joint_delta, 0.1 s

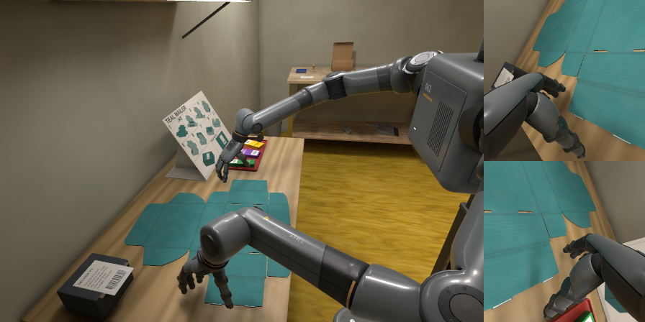R joints 59 50 -71 73 79 -48 -9, 680 -234 923, -10 -20 -97, 73 66 -21, 96, tips 17 -13 122, 29 106 123, 6 107 125, -18 107 121. L joints 28 54 -37 94 53 -62 3, 605 304 926, -14 18 -97, -87 46 20, 96, tips 17 13 122, 29 -106 123, 6 -107 125, -18 -107 121. Torso joints 766. Base. Camera 417 685 1506, 22 -85 -49, -97 -22 -4

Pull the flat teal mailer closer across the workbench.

R487501490506488520508500t500500500r500500500 L483496495500485518503500 B500500500
